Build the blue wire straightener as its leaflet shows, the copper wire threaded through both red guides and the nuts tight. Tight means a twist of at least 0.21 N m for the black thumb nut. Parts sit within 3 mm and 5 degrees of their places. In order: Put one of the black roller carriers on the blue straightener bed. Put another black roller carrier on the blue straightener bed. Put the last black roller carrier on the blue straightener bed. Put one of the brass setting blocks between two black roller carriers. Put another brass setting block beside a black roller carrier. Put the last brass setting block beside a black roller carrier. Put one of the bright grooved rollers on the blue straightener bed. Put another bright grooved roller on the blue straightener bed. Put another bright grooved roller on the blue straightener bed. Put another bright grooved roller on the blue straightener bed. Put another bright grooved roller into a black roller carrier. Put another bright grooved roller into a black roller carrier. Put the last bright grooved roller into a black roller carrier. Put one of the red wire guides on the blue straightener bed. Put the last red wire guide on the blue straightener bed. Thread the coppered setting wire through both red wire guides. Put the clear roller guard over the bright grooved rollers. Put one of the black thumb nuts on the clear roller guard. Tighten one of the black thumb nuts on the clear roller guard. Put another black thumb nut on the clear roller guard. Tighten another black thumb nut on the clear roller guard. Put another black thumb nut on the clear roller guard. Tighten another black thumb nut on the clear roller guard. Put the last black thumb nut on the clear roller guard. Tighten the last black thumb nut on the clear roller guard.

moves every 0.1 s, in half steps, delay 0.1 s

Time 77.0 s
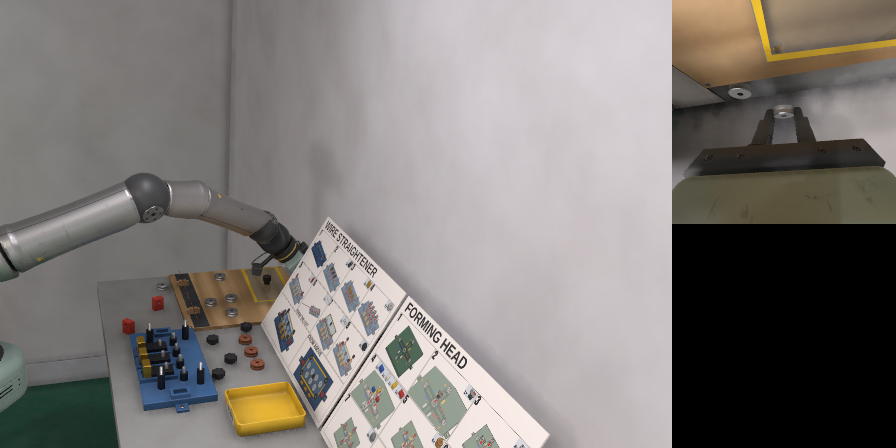C520 R505693674565573522474495596027e413618597

R427460472508526523500e483436469
R408482460508528523500e474428468
R397496446507534525500e469426465
R402504433508550534500
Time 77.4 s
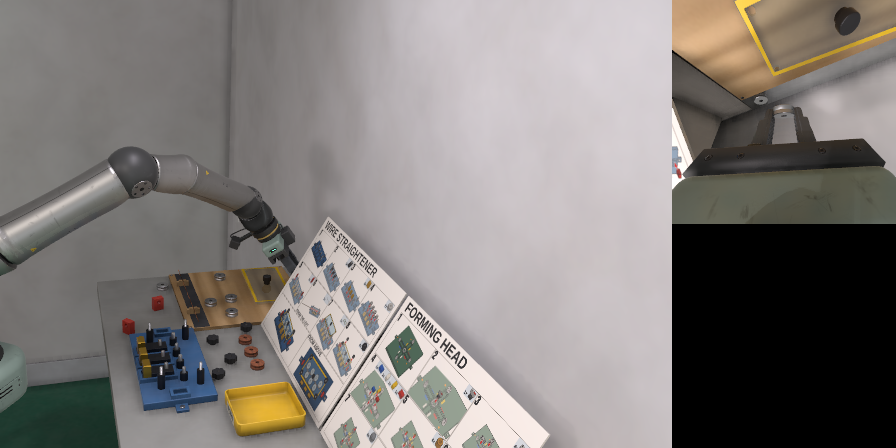C520 R487685667556582515496485599027e409604590

R414506425509566541500
R421508419506574542500
R425506415501578539500
R426504413494580534500
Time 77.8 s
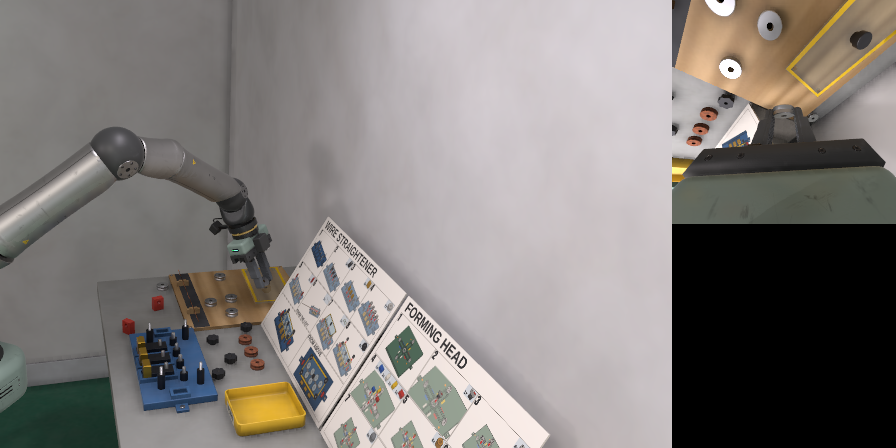C520 R468686650533594498548485586027e404593584

R425502410490582530500
R424500412485584526500e493486486
R426500413477582523500e496490490
R427500411471580518500e493490497
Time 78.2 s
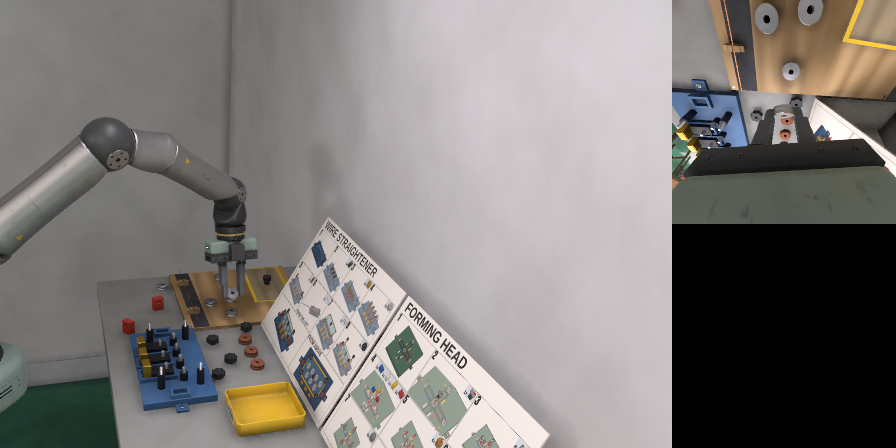C520 R452686631504597478591505541027e401588580

R427498411466580514500
R426496413460578512500
R427498415456574508500
R438506426452568502500
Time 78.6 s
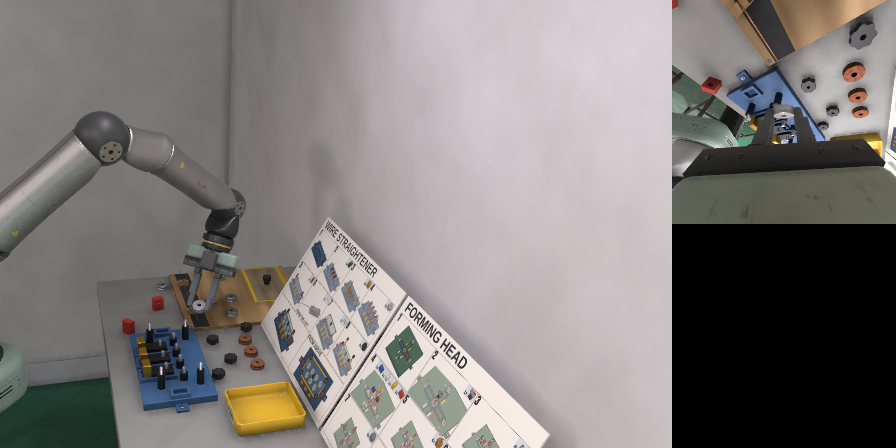C520 R435685612476588459596517480027e399585579

R451514441452560500500
R470526464459546500500
R484532480468532500500
R494522493481518499500
